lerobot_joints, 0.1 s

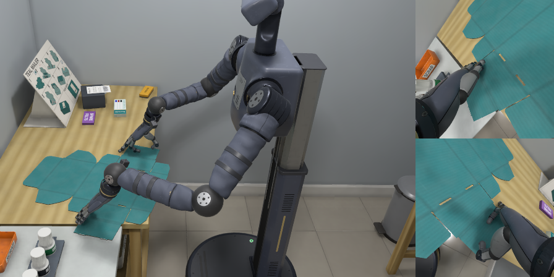R joints 19 38 -41 107 27 -80 44, 448 -202 815, -29 0 -96, 96 -1 -29, 87, tips 15 16 107, 16 78 108, 4 159 94, -17 145 97, -38 123 85. L joints 36 30 -43 79 40 -72 13, 567 214 818, -28 9 -96, -91 28 30, 31, tips 56 -104 74, 27 -144 97, 4 -157 98, -18 -145 98, -40 -122 87. Torso joints 771. Base. Camera 396 1326 1880, -11 -83 -54, -99 9 7
{"right_j1.pos": 18.7, "right_j2.pos": 38.0, "right_j3.pos": -41.3, "right_j4.pos": 107.2, "right_j5.pos": 26.8, "right_j6.pos": -80.4, "right_j7.pos": 44.2, "right_grip.pos": 91, "right_thumb_x.pos": 15.2, "right_thumb_y.pos": 16.4, "right_thumb_z.pos": 106.9, "right_index_x.pos": 16.2, "right_index_y.pos": 77.5, "right_index_z.pos": 107.7, "right_middle_x.pos": 3.9, "right_middle_y.pos": 159.4, "right_middle_z.pos": 94.3, "right_ring_x.pos": -17.2, "right_ring_y.pos": 145.2, "right_ring_z.pos": 97.0, "right_little_x.pos": -38.3, "right_little_y.pos": 123.4, "right_little_z.pos": 84.7, "left_j1.pos": 35.9, "left_j2.pos": 30.3, "left_j3.pos": -43.2, "left_j4.pos": 79.3, "left_j5.pos": 40.0, "left_j6.pos": -71.6, "left_j7.pos": 13.0, "left_grip.pos": 33, "left_thumb_x.pos": 55.8, "left_thumb_y.pos": -104.0, "left_thumb_z.pos": 74.2, "left_index_x.pos": 26.9, "left_index_y.pos": -143.7, "left_index_z.pos": 96.7, "left_middle_x.pos": 4.1, "left_middle_y.pos": -156.8, "left_middle_z.pos": 97.8, "left_ring_x.pos": -17.8, "left_ring_y.pos": -144.8, "left_ring_z.pos": 97.9, "left_little_x.pos": -39.5, "left_little_y.pos": -121.8, "left_little_z.pos": 86.8, "t1.pos": 771.1, "forward.pos": 0.0, "left.pos": 0.0, "turn_left.pos": 0.0}

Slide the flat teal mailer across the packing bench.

{"right_j1.pos": 17.7, "right_j2.pos": 40.1, "right_j3.pos": -41.2, "right_j4.pos": 108.3, "right_j5.pos": 29.0, "right_j6.pos": -78.9, "right_j7.pos": 41.5, "right_grip.pos": 91, "right_thumb_x.pos": 15.2, "right_thumb_y.pos": 16.4, "right_thumb_z.pos": 106.9, "right_index_x.pos": 16.1, "right_index_y.pos": 78.2, "right_index_z.pos": 107.7, "right_middle_x.pos": 4.1, "right_middle_y.pos": 162.1, "right_middle_z.pos": 91.1, "right_ring_x.pos": -17.2, "right_ring_y.pos": 145.1, "right_ring_z.pos": 97.1, "right_little_x.pos": -38.2, "right_little_y.pos": 123.5, "right_little_z.pos": 84.7, "left_j1.pos": 33.5, "left_j2.pos": 32.4, "left_j3.pos": -43.3, "left_j4.pos": 83.8, "left_j5.pos": 39.5, "left_j6.pos": -72.7, "left_j7.pos": 16.1, "left_grip.pos": 30, "left_thumb_x.pos": 56.0, "left_thumb_y.pos": -104.4, "left_thumb_z.pos": 74.4, "left_index_x.pos": 27.2, "left_index_y.pos": -143.2, "left_index_z.pos": 97.1, "left_middle_x.pos": 4.4, "left_middle_y.pos": -152.7, "left_middle_z.pos": 102.4, "left_ring_x.pos": -17.9, "left_ring_y.pos": -144.9, "left_ring_z.pos": 97.8, "left_little_x.pos": -40.1, "left_little_y.pos": -123.6, "left_little_z.pos": 84.6, "t1.pos": 771.3, "forward.pos": 0.0, "left.pos": 0.0, "turn_left.pos": 0.0}
